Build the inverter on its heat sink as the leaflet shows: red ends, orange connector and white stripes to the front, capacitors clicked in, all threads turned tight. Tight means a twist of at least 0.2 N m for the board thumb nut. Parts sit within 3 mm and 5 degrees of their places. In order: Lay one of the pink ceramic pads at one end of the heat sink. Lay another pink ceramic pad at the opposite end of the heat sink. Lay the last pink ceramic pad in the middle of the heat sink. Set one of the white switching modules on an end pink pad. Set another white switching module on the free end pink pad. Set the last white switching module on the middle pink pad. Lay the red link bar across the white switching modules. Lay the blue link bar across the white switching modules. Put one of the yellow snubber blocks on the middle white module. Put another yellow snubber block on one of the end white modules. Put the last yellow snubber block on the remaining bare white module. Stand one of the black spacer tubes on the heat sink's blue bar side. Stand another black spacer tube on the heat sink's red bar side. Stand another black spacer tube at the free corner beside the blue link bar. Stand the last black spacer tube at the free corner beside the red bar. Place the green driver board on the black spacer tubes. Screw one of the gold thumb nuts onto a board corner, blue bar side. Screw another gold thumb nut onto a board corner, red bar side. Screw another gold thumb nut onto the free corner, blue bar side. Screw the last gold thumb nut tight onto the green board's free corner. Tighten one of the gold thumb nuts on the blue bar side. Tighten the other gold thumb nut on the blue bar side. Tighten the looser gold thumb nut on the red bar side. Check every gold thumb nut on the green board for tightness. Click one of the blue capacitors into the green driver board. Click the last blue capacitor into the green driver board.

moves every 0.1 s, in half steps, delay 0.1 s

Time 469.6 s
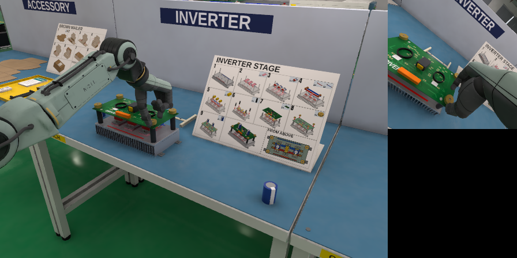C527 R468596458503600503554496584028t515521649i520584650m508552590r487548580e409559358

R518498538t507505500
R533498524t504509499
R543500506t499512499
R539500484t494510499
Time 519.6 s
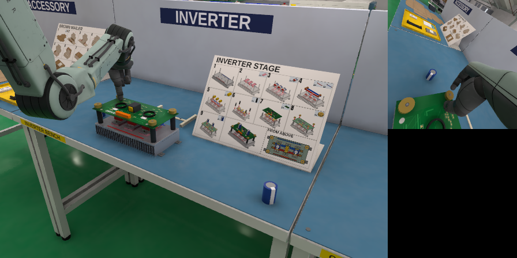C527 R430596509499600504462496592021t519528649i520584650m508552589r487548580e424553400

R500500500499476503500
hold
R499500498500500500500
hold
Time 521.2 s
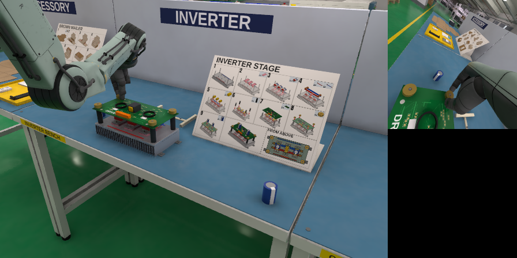C527 R430596510498600504447495585008t520537649i521575650m508552589r487548579e426552403

Rt502522493i503482494
Rm500500496r500500497
Rm500500496r500500497
Rm500500496r500500497
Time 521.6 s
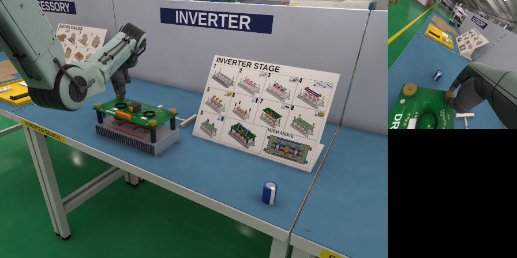C527 R430596509498600504447495585007t520538648i521575650m508552583r487548574e426552403

Rm500500496r500501497
Rm500500496r500501497
R500500500500508500500t503530489i504473489r500501497
R497502499500522500500t505541482i507463482m500501498
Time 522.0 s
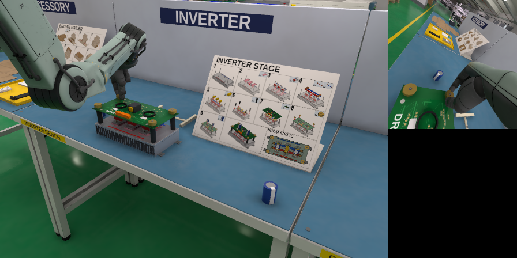C527 R430596509498600504449495586006t520538648i521575649m508552578r487550570e426552402

R497502499500534500500t505541481i508462481m500501498r500501498
R498502501500538500500t507542481m500501498
R500502500500530500500r500502498
R501500502500516500500
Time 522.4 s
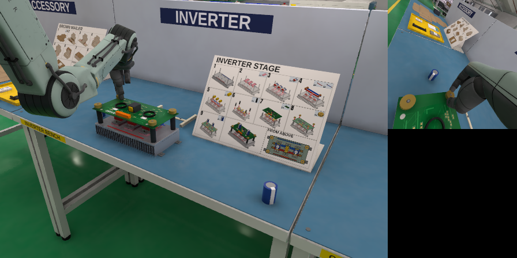C527 R429596509498600504472496596006t514539648i521574649m508554576r487551568e422555397

hold
Rt513542481
hold
R503502501502508499500
R504502500500522500500
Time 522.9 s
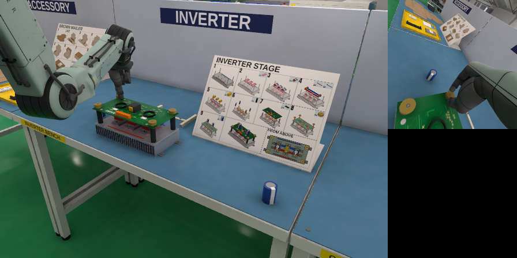C527 R429596509498600504475496597006t514538648i521574649m508554576r487552567e422555396

R505502502499534498500t514542480i507464482
R505502502499538498500
R504500500502532499500
R504502500502518499500
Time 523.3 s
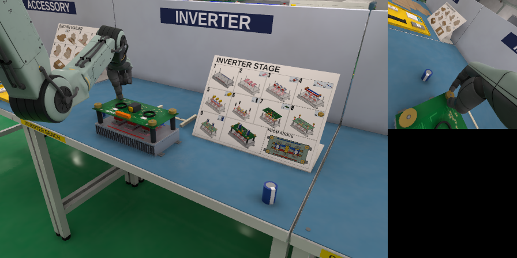C527 R429596509500600504498496600006t514539648i522574649m508554576r487552567e419556393

hold
Rt516542480
hold
R505500502500504500500
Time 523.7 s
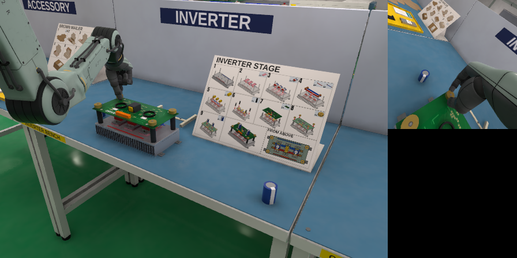C527 R429596509500600505503495600006t514539648i523574649m508554576r487552567e419556393

R505502502500508500500
R503502501500512500500
R503502501500514500500t517542480
R504502500500512500500
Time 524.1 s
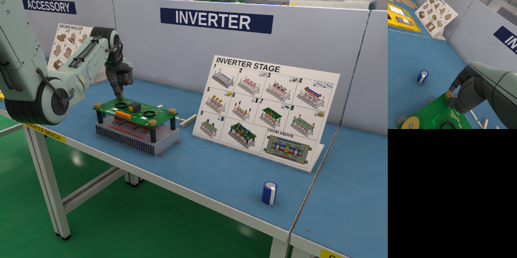C527 R429596509500600505509495600006t515539648i523574649m508554576r487552567e418556392

hold
hold
R503502501499510498500
R503502501499518498500t517543479
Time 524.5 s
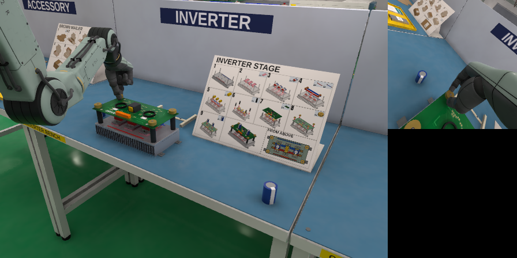C527 R430596509500600505513495599006t516539648i523574649m508554576r487552567e418556392

R503502501500520500500
R503502501500520500500
hold
R503502501500506500500t518543479i506464483
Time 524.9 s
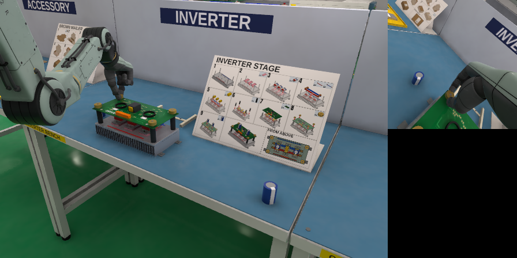C527 R429596509501600504526496597006t515539648i523574649m508554576r487552567e417556392

hold
hold
R503502501500518500500
R503502501500534500500t519543479i507464483
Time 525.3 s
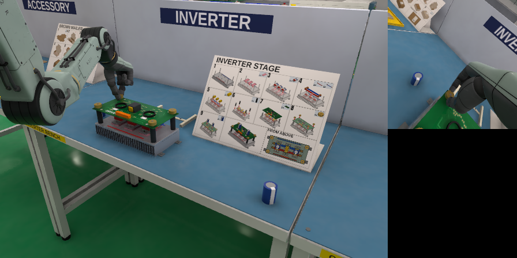C527 R430596509501600504528495596006t517539648i521574649m508554576r487552567e417556392

R503502501499540498500
R501502502499538498500
R501502502500524500500
R503502501500510500500
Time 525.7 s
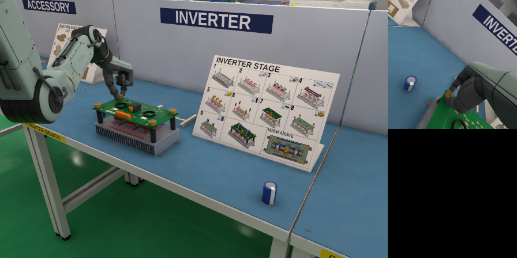C527 R430596509502600504551496586006t517538648i522574649m508554576r487552567e415556394

hold
hold
R501502502500512500500
R499502503500520500500
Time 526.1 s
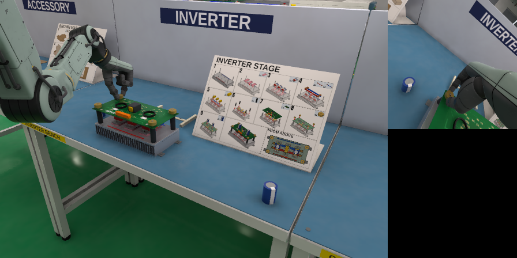C527 R430596509502600504553495584007t517538648i521574649m508554576r487552567e415556394

R494500507501520502500t505542481i507463482
R490500511500518500500
R488502512500512500500
Rt511539482
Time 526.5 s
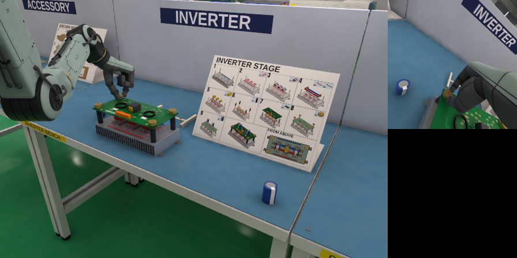C527 R431597508503600503565496576002t515541647i522572649m508554576r487552567e414555396

R491500509t510539482
hold
R497502504500500500500
hold
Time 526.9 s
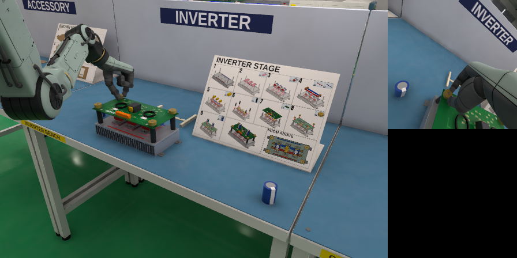C527 R431596508503600503566496575002t514542647i522572649m508554576r487552567e414555396

Rt512536483i507464482
Rt508516492i506467482
hold
Rt509516492
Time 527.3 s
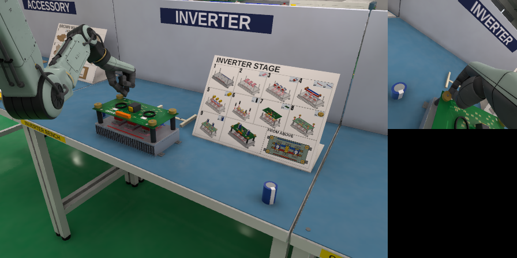C527 R432597509503600504567495574000t514564639i523566648m508554576r487552567e414555396

Rt509516491i507467482
hold
Rt509513492i507469484
R484500499t508498499i505484493m500500503r500498504
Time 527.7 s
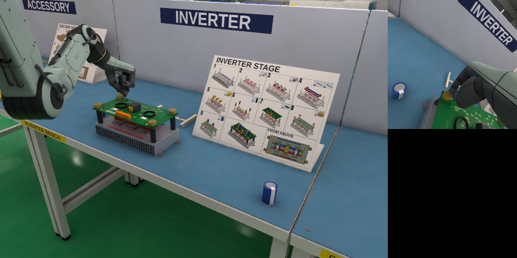C527 R432597509503600504567495574000t512565639i522567648m508554575r487552567e414555396

R483500501498496501500t505474506i501507502m500499506r500496508
R483500501t503461508i499520504m500498512r500499507
R482502500t504458509i495522503r500498508
Rt507457509i496514501m500500507r500500506
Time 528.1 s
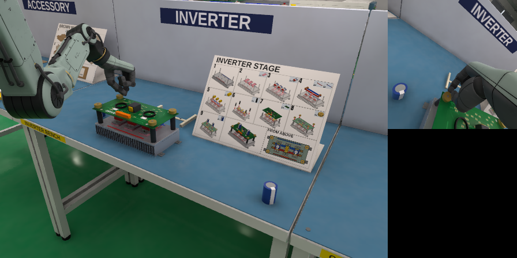C527 R432595510503600504566495575000t513552640i523581652m508552585r487549575e414555397

R488508493498498501500t509463507i498503499
R497488493500492500500t505484503i499498499r500500501
R498462492500484500500t500506500
R493464481498470501500t497513500
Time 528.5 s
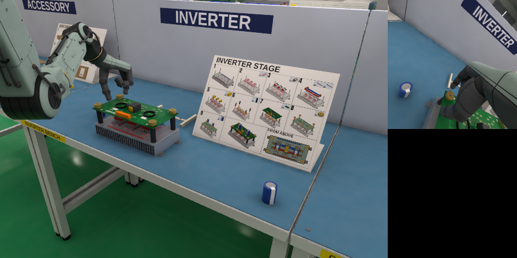C527 R429593509503600504562495578037t522514648i521587651m508553589r487548580e414555395

R486476475500460500500
R484486475500454500500t499505500i499499499
R484492475500452500500
R484496475501454502500t500502500
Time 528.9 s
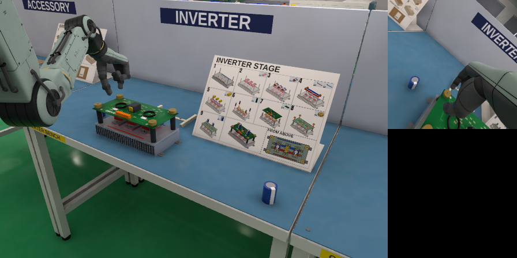C527 R426588504502600504535495594025t519525648i520586650m508553589r487548580e415557388

R484498475499454503500
R484500475498454501500
R484500475500454500500
R483502473500452500500
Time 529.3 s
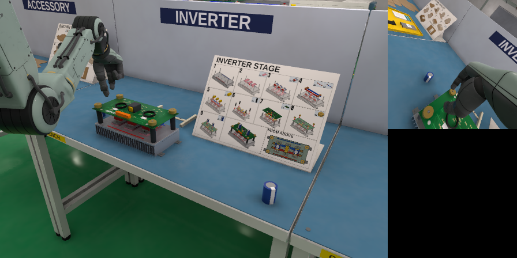C527 R422587498500600505500495600023t519527648i520586650m508553589r487548580e417558384

R483502473498452501500
R483504473499450503500
R484510475499450503500
R484516476498452501500
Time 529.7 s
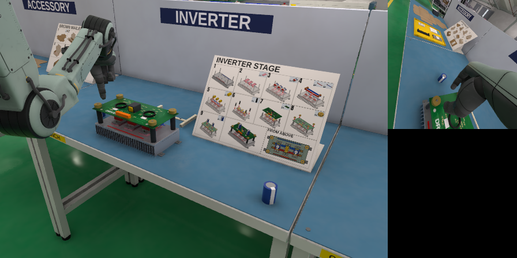C527 R418588492498600505463495593023t519527648i520586650m508553589r487548580e418558383

R485524478500460500500
R491534486500474500500
R497538493498488501500
R501522497
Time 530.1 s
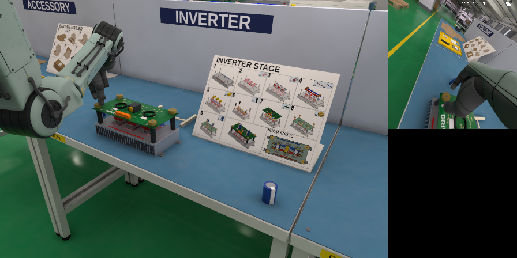C527 R416594488498600504441495580023t519527648i520586650m508553589r487548580e419558383

hold
R500500500
hold
hold
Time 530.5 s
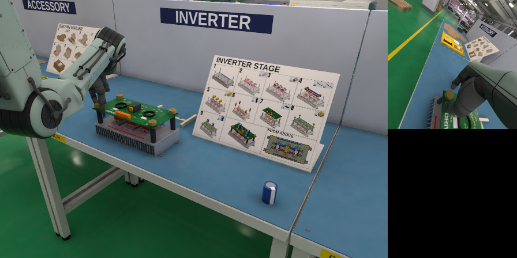C527 R416596488497600504440495580023t519527648i520586650m508553589r487548580e419558383

Ri500498500
Rt500503500i500496500
R499500498t500504500i500496500
Ri500495500
Rt500503500i500495500
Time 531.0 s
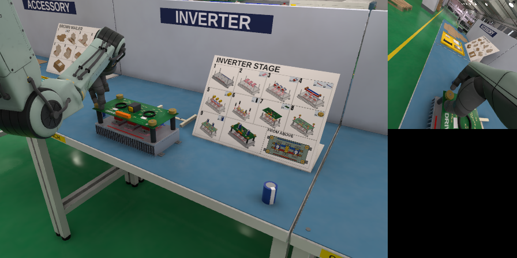C527 R415596488497600504440496580018t519530648i520582650m508553589r487548580e418558383

Rt500503500i501495500
Rt500503500i501495500
Rt500503500i501495500
Rt500503500i499500500
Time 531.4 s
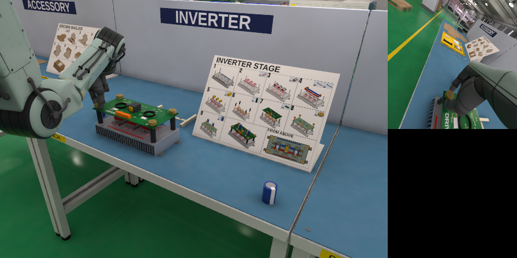C527 R415596488497600504440495580012t520533648i521577651m508553589r487548580e419558383

Rt500504500
Rt500504500i500500499
Rt500503499i501492498
Rt501510497i502484496m500500497r500500497
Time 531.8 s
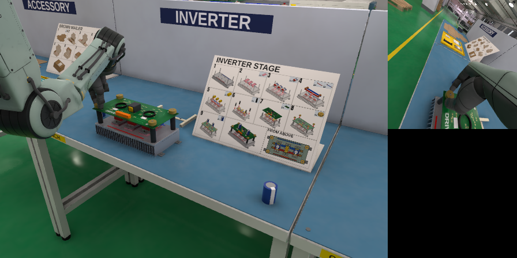C527 R415596488497600504440496580010t519536649i521577650m508553589r487548580e418558383

Rt502517495i504478494m500499496r500500496
Rt502518494i503479493m500500496
Rt502515496i503483495m500500496r500500496
Rt502517495i503481494m500500496
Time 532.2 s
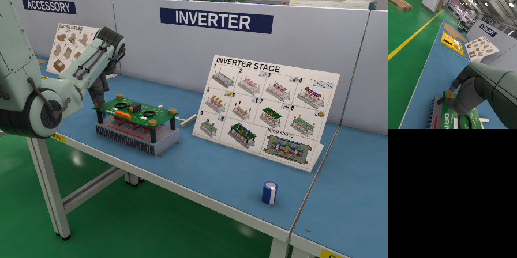C527 R415596488497600504440495580008t519536648i521574650m508553584r487548575e419558383

Rt502518495i503480493m500500496r500500497
Rm500500496r500501497
R502500499500502500500t503522493i504476491m500500496r500501497
R502502499500516500500t505535485i507464483r500501497
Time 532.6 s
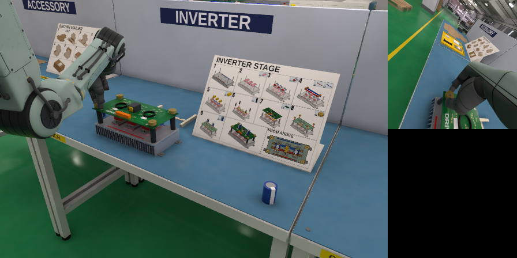C527 R415596488497600504441495580008t519536648i521574650m508553579r487549571e418558383

R501502497500530500500t505539483i508460480m500501497r500501498
R499502498500538500500t505540482i508459479r500501498
R499502498499536498500r500502499
R499502498499522498500t506540482r500502499
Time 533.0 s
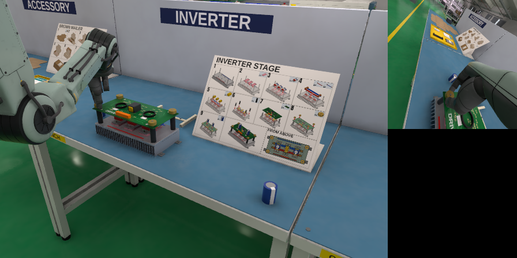C527 R415596488498600504463496593007t519538648i521574650m508554576r487551568e416559377

R500502500500508500500
hold
hold
R500502500500516500500
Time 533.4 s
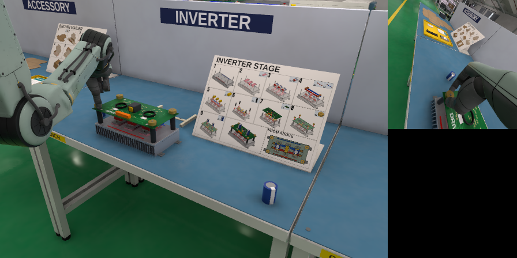C527 R415596488498600504466496594007t519538648i521574650m508554576r487552568e416559376

R500502500500532500500
R500502500500538500500
R502502499500536500500
R502502499501522497500
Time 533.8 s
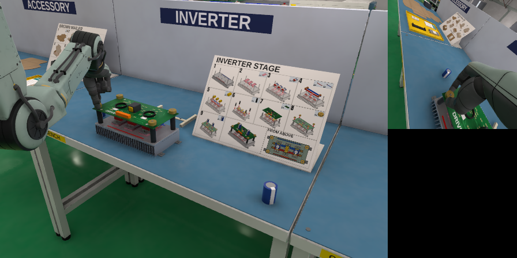C527 R415596488499600504491496600007t519538648i521574650m508554576r487552568e415560372

R500502500501508497500
R502502499500502500500
hold
R502502499500504500500
